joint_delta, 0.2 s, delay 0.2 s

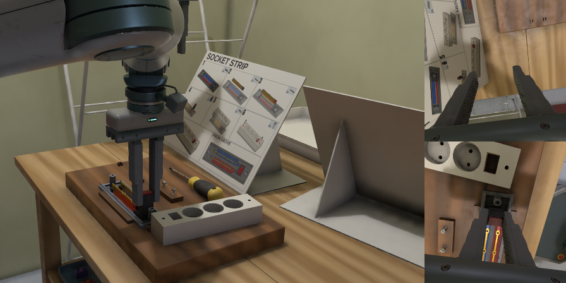R joints 113 39 -117 117 -80 72 -26, 536 -194 82, 0 0 -100, -99 -14 0, 23. L joints 113 21 -97 63 108 -101 -41, 720 162 294, 0 0 -100, -99 -12 0, 56. Torso joints 606. Base. Camera 276 -952 463, 44 84 -32, 89 -45 5

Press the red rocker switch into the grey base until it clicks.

R499500500503498499503490 B500500500
